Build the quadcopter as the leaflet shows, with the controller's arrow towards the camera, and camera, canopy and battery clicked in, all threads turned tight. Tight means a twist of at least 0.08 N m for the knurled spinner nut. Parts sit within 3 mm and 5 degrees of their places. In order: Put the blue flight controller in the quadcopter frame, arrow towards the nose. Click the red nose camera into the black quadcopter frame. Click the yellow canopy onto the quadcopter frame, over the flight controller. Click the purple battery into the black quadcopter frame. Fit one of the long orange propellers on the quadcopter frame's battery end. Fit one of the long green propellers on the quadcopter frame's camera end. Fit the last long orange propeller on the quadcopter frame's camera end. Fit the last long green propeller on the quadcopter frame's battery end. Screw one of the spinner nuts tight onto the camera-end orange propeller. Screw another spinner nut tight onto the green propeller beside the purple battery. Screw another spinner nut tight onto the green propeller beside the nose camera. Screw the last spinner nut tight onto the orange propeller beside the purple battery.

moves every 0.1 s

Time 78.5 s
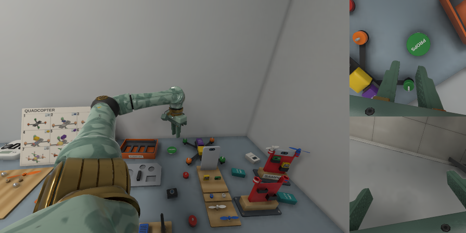C526 R609593180499600500449500586110e579536112 L501591380500600500437500577025e441540349 E560526

B467512572
B464513577
B463514580
B462514582
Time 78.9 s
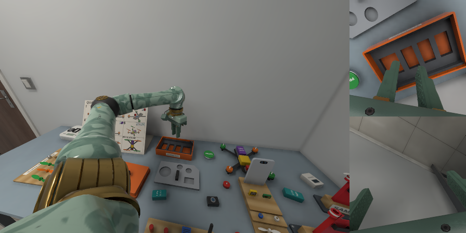C526 R609593180499600500449500586110e579536111 L502591380500600500437500577025e443540349 E560526

B463513580
B464513578
B466513575
B468512570
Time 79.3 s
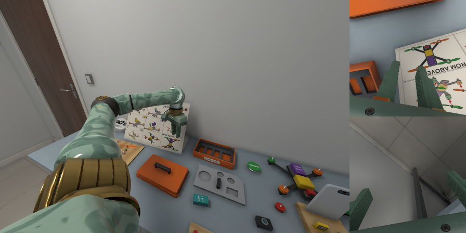C526 R609593180499600500449500586110e579536111 L502591380500600500437500577025e442540349 E560526

B471511563
B475510554
B480508544
B485506534
